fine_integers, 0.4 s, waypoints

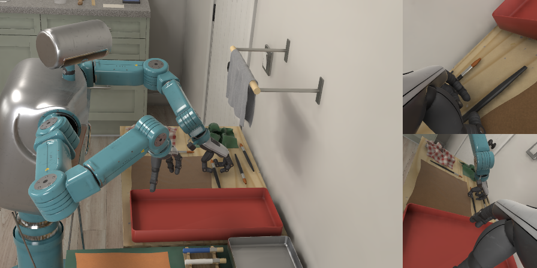R 401 -326 173, 0 0 -100, 57 82 -1, 96, tips 15 -12 123, 21 106 124, 4 106 125. L 613 -32 7, 0 0 -100, -100 -1 0, 13, tips 17 -27 107, 17 -67 108, 6 -43 74. Base. Camera 262 -1662 1019, 15 87 -46, 99 -14 8
40149,-32579,17258,-9288,-29987,81,9600,1504,-1203,12307,2121,10564,12425,405,10633,12533,61308,-3215,669,22362,-22052,12,1298,1735,-2707,10664,1719,-6671,10817,647,-4337,7430,0,0,0

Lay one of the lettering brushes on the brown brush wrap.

40150,-32578,17255,-9288,-29987,80,9600,1500,-1198,12309,2123,10560,12426,403,10630,12534,61355,-3142,-787,22364,-22049,10,1324,1724,-2685,10664,1737,-6644,10801,646,-4344,7448,2,2,0
